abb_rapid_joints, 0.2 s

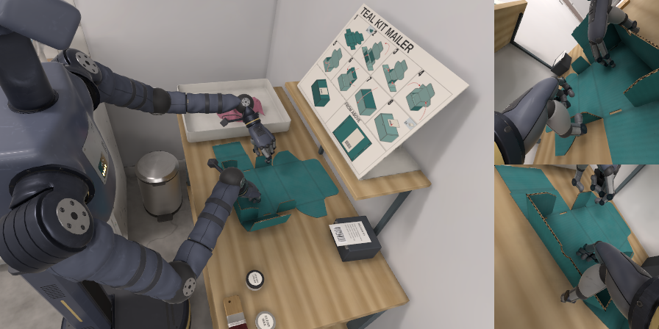R joints 30 4 -52 87 17 -75 25, 482 63 24, -16 -3 -99, 86 49 -15, 89, tips 16 -6 124, 21 100 125, 4 97 124, -12 100 122, -28 99 105. L joints 38 31 -30 62 89 -66 -81, 612 217 62, 20 -20 -96, -24 94 -24, 24, tips 17 -21 105, 16 -77 108, 6 -43 74, -10 -40 66, -21 -39 60. Torso joints 783. Base. Camera 259 -550 920, 24 64 -73, 96 -27 9
T_ROB_R: MoveAbsJ [29.6,4.2,-52.1,87.0,17.3,-75.3,24.6], vmax, fine, tool0;
T_ROB_R: g_MoveTo 88.9;
T_ROB_R: Set_thumb [16.1,-5.6,124.3];
T_ROB_R: Set_index [21.0,99.8,125.1];
T_ROB_R: Set_middle [4.2,96.9,123.8];
T_ROB_R: Set_ring [-12.4,99.7,121.9];
T_ROB_R: Set_little [-27.6,99.4,105.0];
T_ROB_L: MoveAbsJ [37.7,31.2,-29.9,62.0,89.4,-65.6,-81.3], vmax, fine, tool0;
T_ROB_L: g_MoveTo 23.9;
T_ROB_L: Set_thumb [16.6,-21.3,104.7];
T_ROB_L: Set_index [16.3,-77.1,107.7];
T_ROB_L: Set_middle [5.9,-43.5,74.0];
T_ROB_L: Set_ring [-9.6,-39.7,66.1];
T_ROB_L: Set_little [-21.1,-39.4,59.6];
Set_torso [783.5];
Set_base [0.0,0.0,0.0];

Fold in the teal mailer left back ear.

T_ROB_R: MoveAbsJ [30.5,3.0,-52.0,81.6,20.3,-75.3,22.7], vmax, fine, tool0;
T_ROB_R: g_MoveTo 96.0;
T_ROB_R: Set_thumb [15.8,-5.2,124.3];
T_ROB_R: Set_index [21.7,99.6,124.9];
T_ROB_R: Set_middle [7.6,116.0,124.0];
T_ROB_R: Set_ring [-12.4,99.5,121.9];
T_ROB_R: Set_little [-27.7,99.9,105.0];
T_ROB_L: MoveAbsJ [37.4,27.7,-28.3,57.7,92.1,-64.9,-85.7], vmax, fine, tool0;
T_ROB_L: g_MoveTo 27.8;
T_ROB_L: Set_thumb [16.6,-16.8,106.2];
T_ROB_L: Set_index [16.3,-77.2,107.8];
T_ROB_L: Set_middle [5.9,-43.5,74.1];
T_ROB_L: Set_ring [-9.6,-39.7,66.2];
T_ROB_L: Set_little [-21.0,-39.5,59.1];
Set_torso [782.0];
